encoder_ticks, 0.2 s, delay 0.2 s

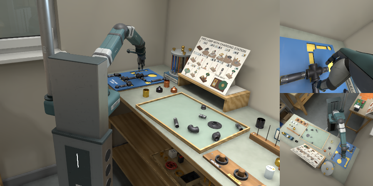R joints 2 56 63 31 -3, 777 -6 87, -12 -3 -99, 99 2 -12, 39, tips 15 10 124, 15 84 125, 6 44 74. Torso joints 664. Base. Camera -1030 -584 743, 87 28 -41, 32 -95 3
2065,2686,2763,2404,2013,39,15,10,124,15,84,125,6,44,74,664,0,0,2048

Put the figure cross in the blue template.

2080,2759,2594,2611,2050,39,15,9,124,15,84,125,6,43,75,664,0,0,2048
